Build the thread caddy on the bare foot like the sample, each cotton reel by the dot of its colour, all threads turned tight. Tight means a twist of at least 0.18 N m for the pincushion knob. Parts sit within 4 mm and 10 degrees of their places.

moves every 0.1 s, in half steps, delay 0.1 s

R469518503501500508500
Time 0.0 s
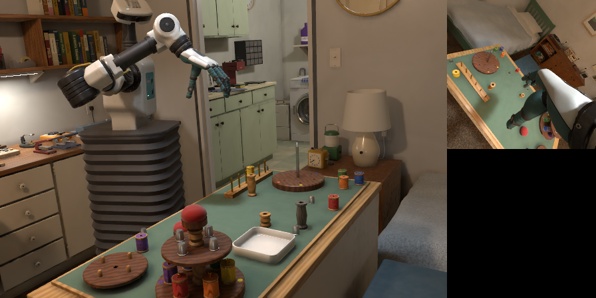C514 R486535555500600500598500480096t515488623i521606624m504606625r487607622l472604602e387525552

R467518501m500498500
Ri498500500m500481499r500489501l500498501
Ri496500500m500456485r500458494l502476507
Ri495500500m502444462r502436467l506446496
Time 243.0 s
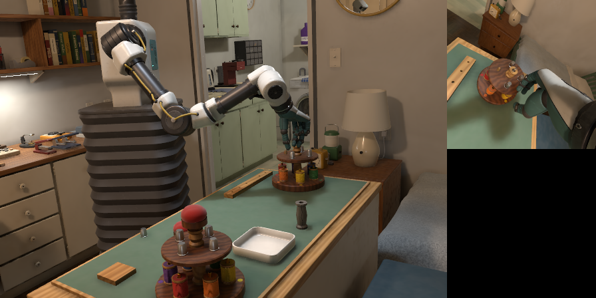C514 R545581560501600500570500572027t515526624i524567625m507568626r490540566l478539559e455557558

R414536416501488502500
R414540416500490500500
R413544417502490499500
R413544417502490499500
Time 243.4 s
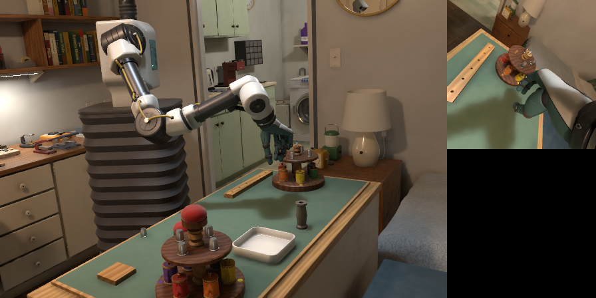C514 R529588544500600500564500577027t515526624i524567625m507568626r490540566l478539559e438555541

R413544417500492500500
R414544419500492500500
R414546419500492500500
R415544421501490502500
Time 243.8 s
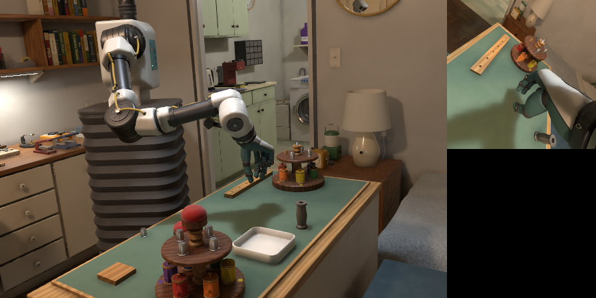C514 R513596528501600500559500580027t515526624i524567625m507568626r490540566l478539559e422547527

R421542426501492502500
R430540435500492500500
R446536449
R462528464500496500500
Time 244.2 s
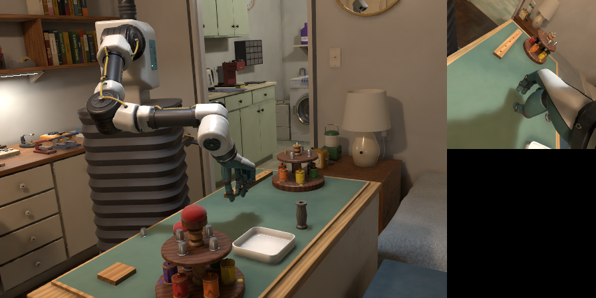C514 R499604516501600500555500583027t515526624i524567625m507568626r490540566l478539559e415540521

R476520479
hold
hold
hold
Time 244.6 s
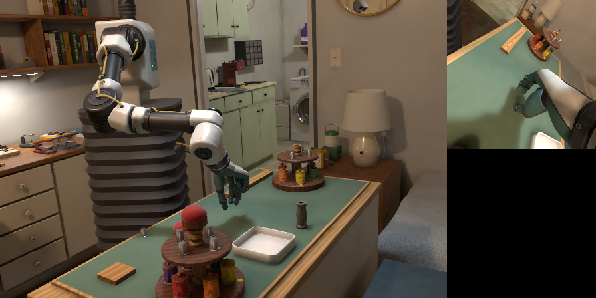C514 R497606513500600500555500584027t515526624i524567625m507568626r490540566l478539559e414540521

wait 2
B499502495
B496507482
B493513463
B491519447
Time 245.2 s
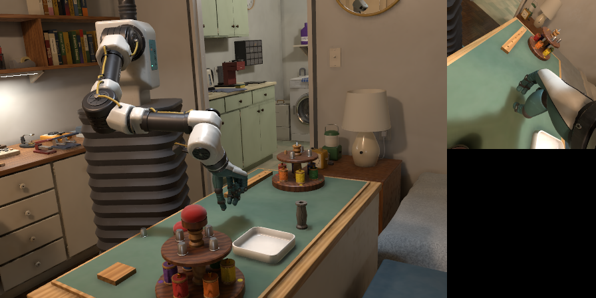C514 R493606512500600500557500582027t515526624i524567625m507568626r490540566l478539559e407540524

R491500501 B489522438
B489523437
B490520446
B493515461
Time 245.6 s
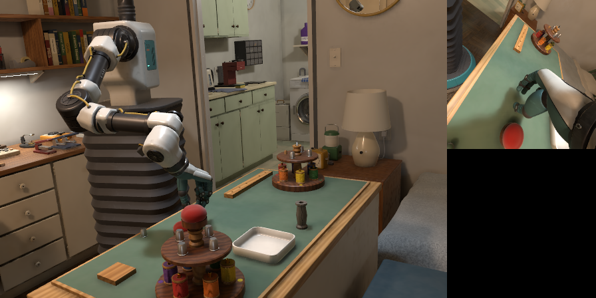C514 R466606511500600500570500571027t515526624i524567625m507568626r490540566l478539559e385540536

B497507480
hold
hold
hold
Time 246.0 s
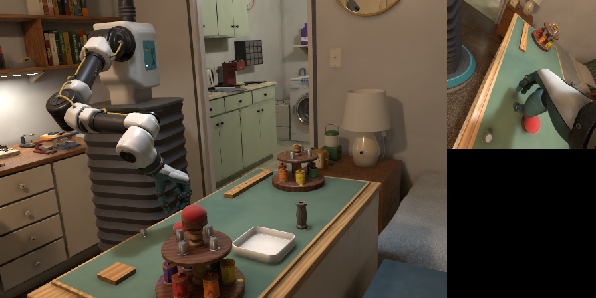C514 R459606510500600500574500567027t515526624i524567625m507568625r490540566l478539559e382540539

hold
hold
hold
hold
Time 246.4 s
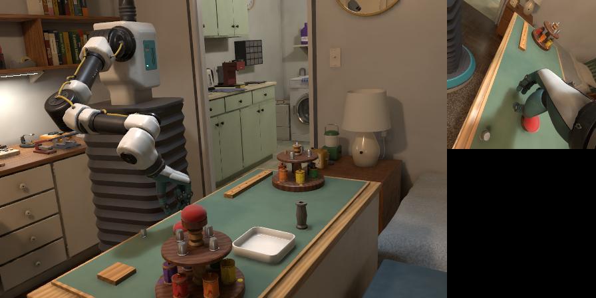C514 R459606510500600500574500567027t515526624i524567625m507568625r490540566l478539559e381540539

hold
R484496490500498500500
R469490481500496500500
R442490468500492500500
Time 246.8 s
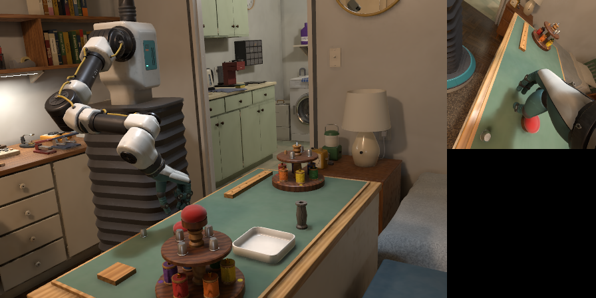C514 R458605509500600500574500568027t515526624i524567625m507568626r490540566l478539559e380537537

R425498460501490499500
R417504456500488500500
R426508459500488500500
R446512470501492501500
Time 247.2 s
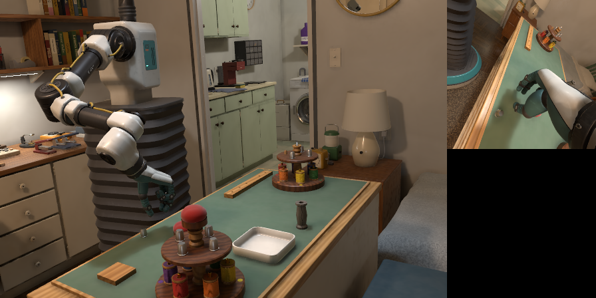C514 R444604502500600499569500572027t515526624i524567625m507568626r490540566l478539559e376530534

R464512479503494500500
R481510490
hold
hold
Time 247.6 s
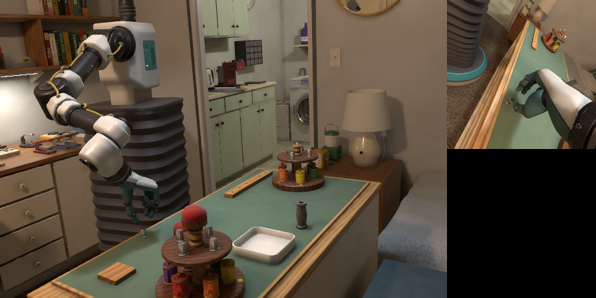C514 R439606499501600501566499575027t515526624i524567625m507568626r490540566l478539559e377530534

hold
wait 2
R499504496
R497504494
hold
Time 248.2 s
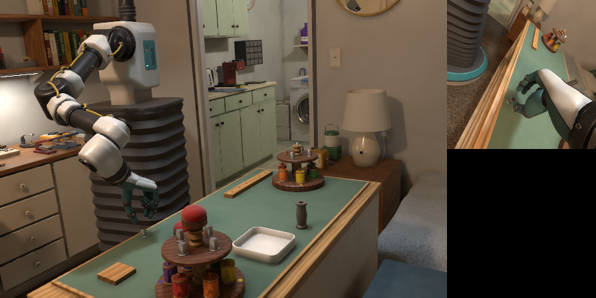C514 R438606499500600501566499575027t515526624i524567625m507568626r490540566l478539559e377531534

hold
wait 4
R497518500499500501500
R499532501
R497544503
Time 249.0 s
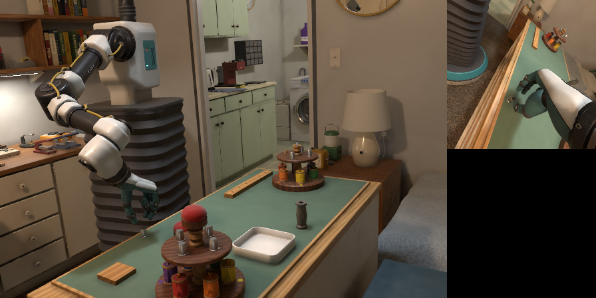C514 R438609499500600500566500575027t515526624i524567625m507568626r490540566l478539559e378533535

R497544500t500505500i500496500m500494500
R496538499
R497528497t500505500i500496500
R497516497t500504500i500496500m500494500
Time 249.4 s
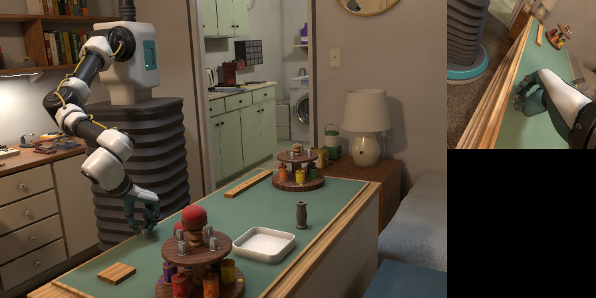C514 R438615499500600500567500575018t515530624i524564625m507563626r490540566l478539559e381538537

Rt500504500i500496500m500494500
Rt500504500i500496500m500494500
Rt500499500i500496500m500500499
Ri500495500
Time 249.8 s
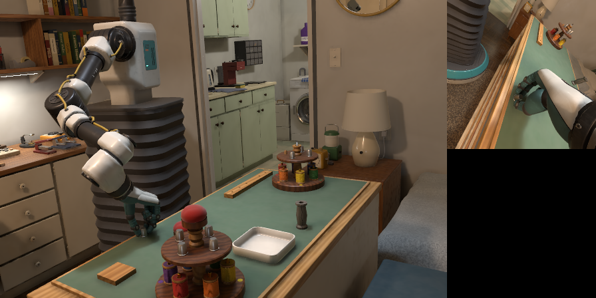C514 R438616500500600500566500575014t515531625i524560625m507560627r490540566l478539559e382538538

Rt500504499i499500500m500496499
Rt500509498i499500500m499494499r500500499l501500499
R499498496r500500497l501500497
R499488496i500499499
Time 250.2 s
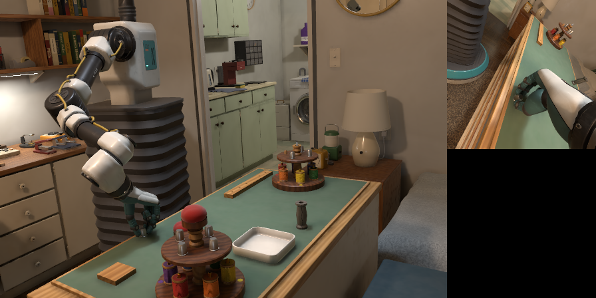C514 R438615499500600500566500575013t515532625i523560626m506559626r490540565l479539558e382538537

R506480503t500506499i500498499r500500497
R519478515500498500500r499501498l500501498
R541478535500496500500
R564476551500492500500
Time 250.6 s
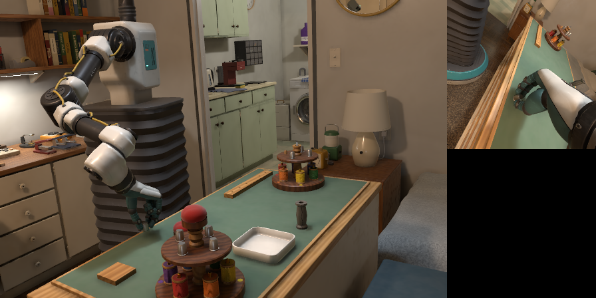C514 R442611502499600500566501576013t515532625i524560625m506559626r490541561l479540556e379536537

R579476565501492499500
R586476572501490499500
R589478575501490499500
R589478572500490500500
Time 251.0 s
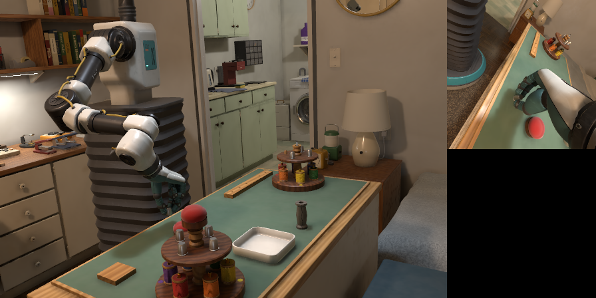C514 R459606516500600500560500580013t515532625i524560625m506559626r490541561l479540555e383542540

R587478574500492500500
R587476574500492497500
R589476575500490497500
R587478574500490500500
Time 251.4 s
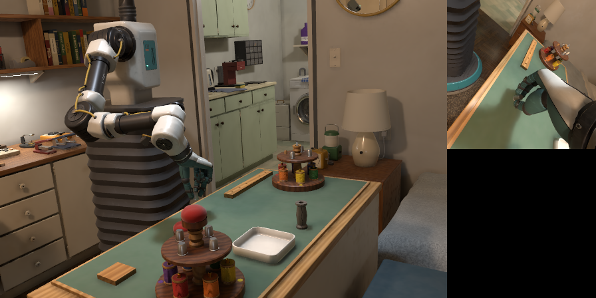C514 R477601531500600499556500583013t515532625i524560625m506559626r490541561l479540555e395552547

R589478575500490500500
R587478574500490500500
R587476574501490499500
R587476574500490500500
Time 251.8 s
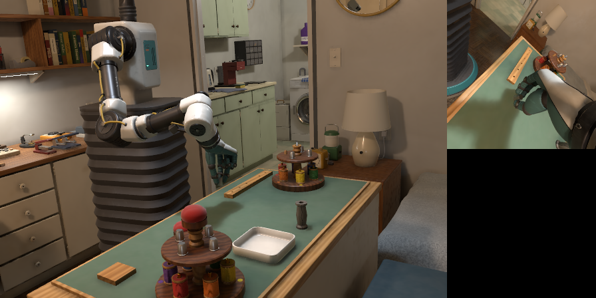C514 R495596546500600500550500587013t515532625i524560625m506559626r490541561l479540555e414560559

R587478574500492500500t499506498r500501499
R586478575500492500500
R586478575501490499500
R587476574501490499500
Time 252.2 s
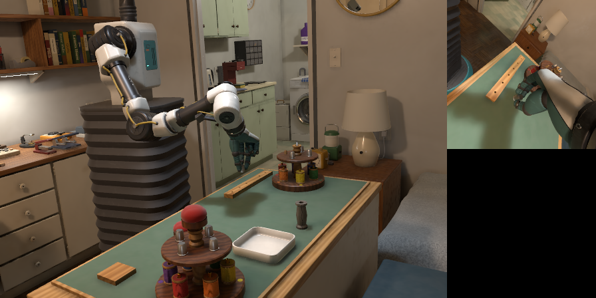C514 R512591560500600500545500589013t515532625i524560625m506559626r490541561l479540555e434560573

R587476574500490500500
R587476574499492499500
R587476574499490499500
R584476574499492499500m500495498
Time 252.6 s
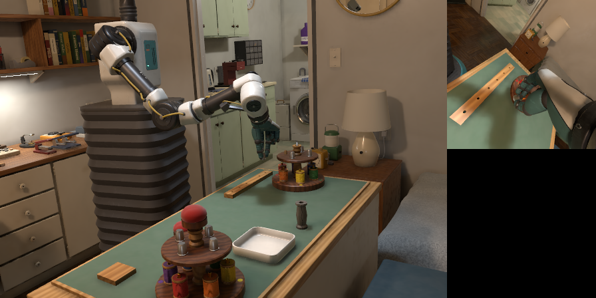C514 R530587575500600500539500592013t515532625i524559625m506559626r490542561l479540555e452552585

R579478568500492500500m500495497l500500499
R566482561501492499500t499507498m500494497r500500499
R549488545501494499500
R530496532
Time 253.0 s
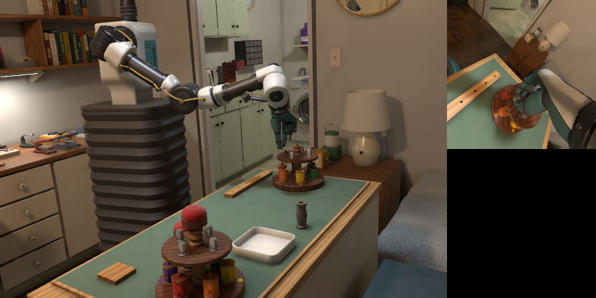C514 R545583587499600500533500594012t515531625i524559625m506559626r490541560l478540554e464539591

R514500517l501500499
R503502508501500499500
hold
R492498500
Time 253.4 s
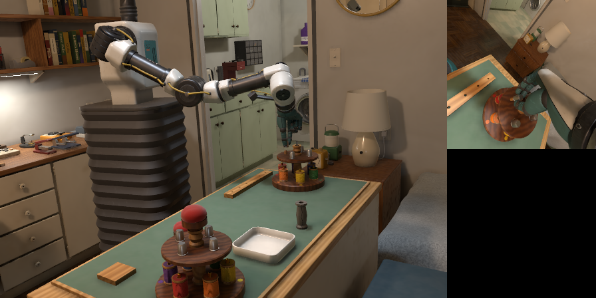C514 R548583590500600500533500594012t515531625i524559625m506559626r490541560l479541554e467536592

hold
R492500500500500500500
R492500500
hold
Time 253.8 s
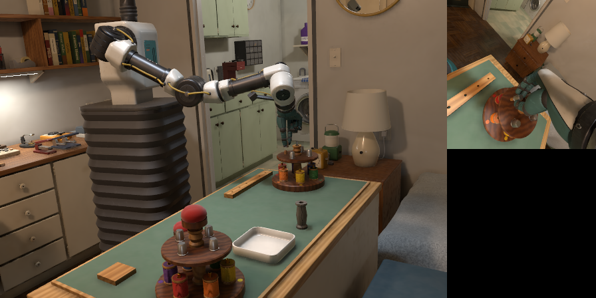C514 R548583590500600500533500594012t515531625i524559625m506559626r490541560l479540554e467536592

hold
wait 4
R492510503500500497500
R489520506
R489526506
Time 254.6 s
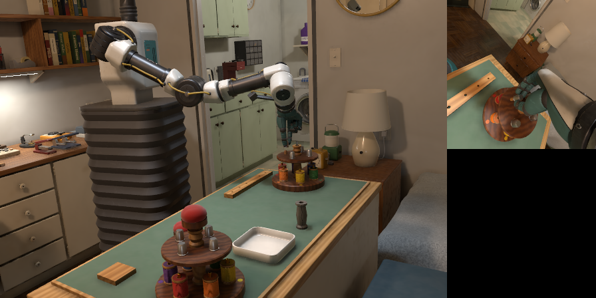C514 R548585590500600500533500595012t515531625i524559625m506559626r490541560l479540554e466537593

R490522502
R492520500
R492518500t500505499m500496499r500500499
Rt500502500i500499500m500499500r500500499
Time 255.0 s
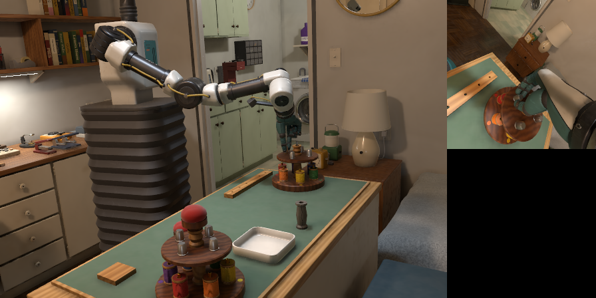C514 R547589590501600500533500595012t515531625i524559625m506559626r490541560l479540554e466537593

R490504502t500499500i500501500m500501500r500500501
Rt500497500i500504500m500503500r500500501
Rt500495500i500506500m500505500
Rt500494499i500506500m500508499r500500502l500500502
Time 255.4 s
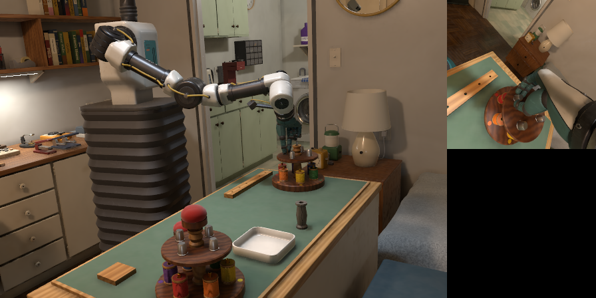C514 R547590591501600499533500595017t515529625i524561625m506561626r490541560l479540553e466537593

Rt500498499m500506499r500498503
R492498500m500503499r500498503
Rt500501500i500501500r500499503l500500502
hold
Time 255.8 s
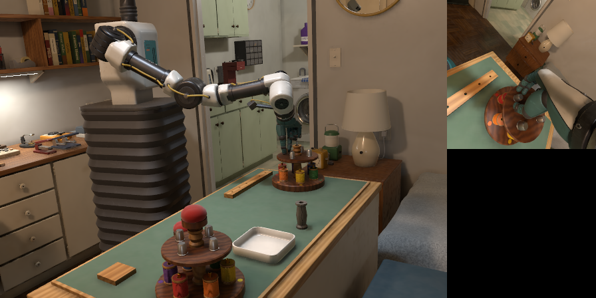C514 R547590591501600500533500595026t515526624i524567625m506567625r490540564l478540557e466537593

Rr500500502
Rt500501500r500500502l500500502
hold
Rr500501501
R492492500l501499502
R492478500
R490470499501502499500t500487500i500513500m500512500l500499501
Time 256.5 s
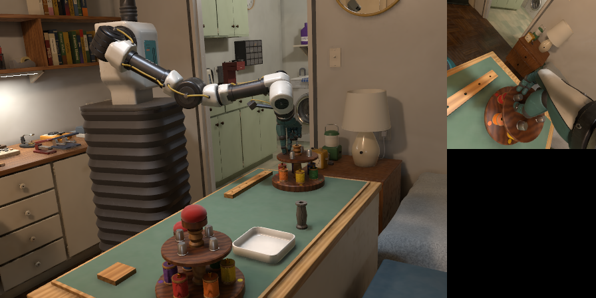C514 R547589590501600499533500595025t515527624i524567625m506567625r490540566l479540559e466537593

R487470496t500483500i500517500m500517500
R480474483500508500500
R470478465500516500500
R453484445500524500500
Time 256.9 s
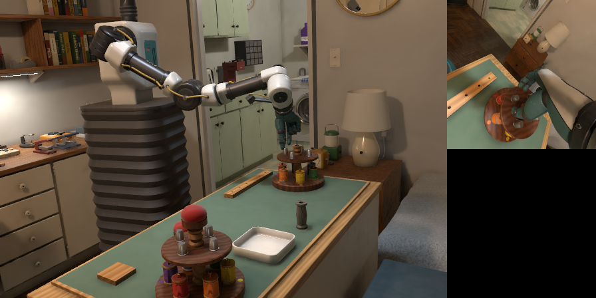C514 R546584589501600499536500593056t515512624i524583625m506583625r490540566l478539560e463541592

R437484427501532499500
R427484415503538500500
R420484408501542501500
R420486405501544501500
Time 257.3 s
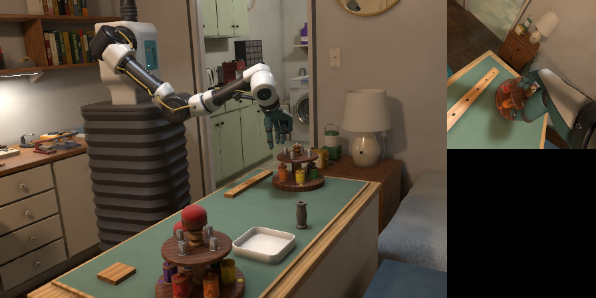C514 R534580575501600500555499583059t515510624i524584625m506584625r490540566l478539560e450553584

R420486405500544500500
R420490405500542500500
R418494406501542501500
R418500403501544501500
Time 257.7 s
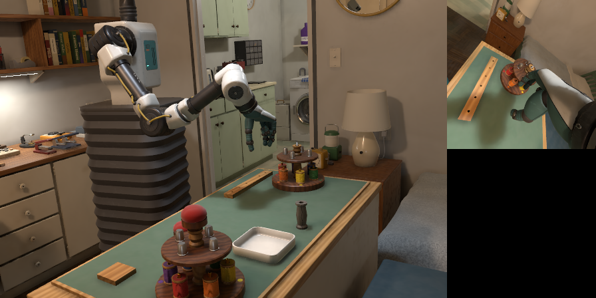C514 R519577557501600499577500564059t515510624i524584625m506584625r490540566l478539560e432559570

R418506403500544500500
R418514403500544500500
R420522405501542499500
R420530405500542500500
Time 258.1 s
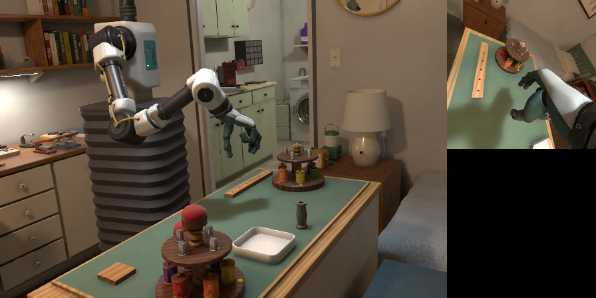C514 R504578539501600500592500539059t515510624i524584625m506584625r490540566l478539560e409558555

R418538406500542500500
R421542409500540500500
R421546409500540500500
R422548411500540500500
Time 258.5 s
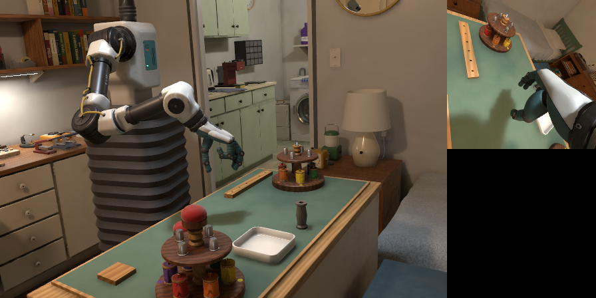C514 R489585521500600500599500512059t515510624i524584625m506584625r490540566l478539560e388549545

R422550410500542500500
R425548413500540500500
R430546420500536500500
R437540430500530500500
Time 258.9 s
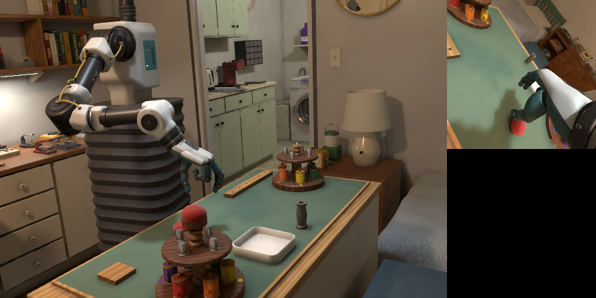C514 R476594504500600500599500485059t515510624i524584625m506584625r490540566l478539560e377541540

R450536443499526499500
R461530457499520499500
R473526471500512500500
R483518483500506500500
